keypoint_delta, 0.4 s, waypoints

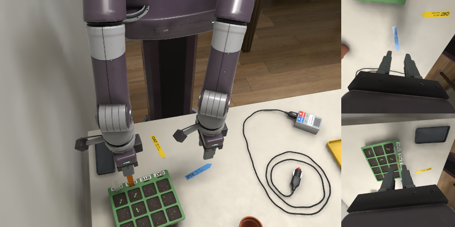R -118 715 369, -1 100 0, -33 0 94, 22. L 101 767 453, 1 100 3, -22 -3 97, 36. Camera 889, 0 80 61, 100 0 0

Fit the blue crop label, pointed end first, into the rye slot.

R500500500500501500500500500 L489579487483502485513499497
